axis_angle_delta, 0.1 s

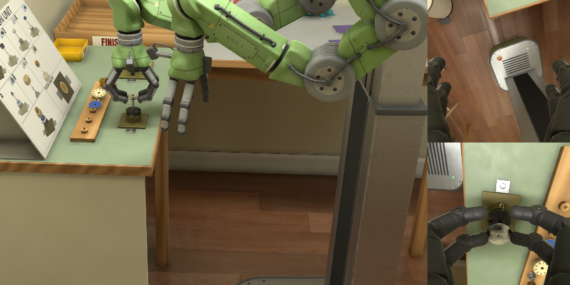R 478 -99 68, -1 4 -100, 100 8 -1, 22, tips 18 -19 131, 18 19 131, -18 22 131, -18 -21 131. L 344 118 147, 4 -8 -100, -34 -94 6, 126, tips 18 74 147, 18 -74 147, -18 -74 147, -18 74 147. Base. Camera 329 1454 795, -3 -88 -48, -100 2 2

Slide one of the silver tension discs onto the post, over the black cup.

right position: 0.1 0.1 -0.2; rotation: 0.89 -0.05 -0.45 0.1; gripper: 2.2; thumb: 0.0 0.0 0.0; index: 0.0 0.1 0.0; middle: 0.0 -2.2 -1.2; ring: 0.0 2.1 -1.2
left position: 0.0 0.0 0.0
base: 0.0 0.0 0.0
